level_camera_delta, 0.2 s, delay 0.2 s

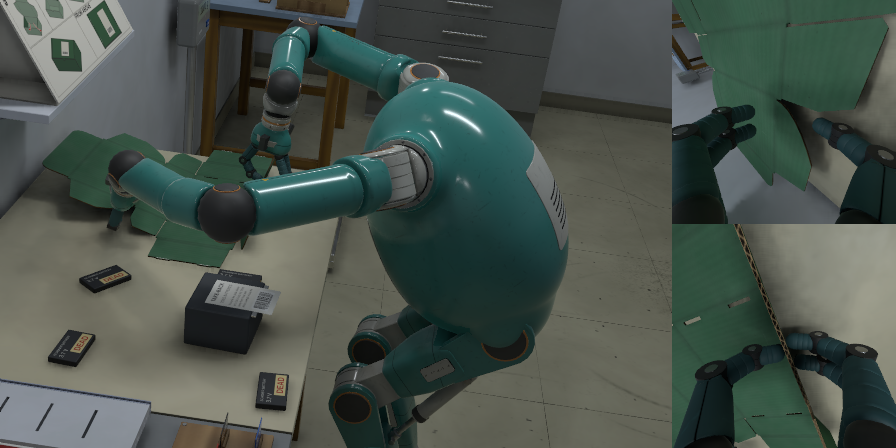R -62 937 1938, -13 99 5, 90 14 -41, 4, tips 0 -8 128, 12 10 131, -12 17 128. L -327 934 1784, -15 67 73, -27 68 -68, 60, tips 0 39 137, 12 -38 139, -12 -38 138. Base. Camera 972, 5 46 88, 99 -11 0

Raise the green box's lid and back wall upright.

R499489499500491501519t500486501i500511500m500511503 L506497555500500500501t500500500i500500500m500499500 B500500500
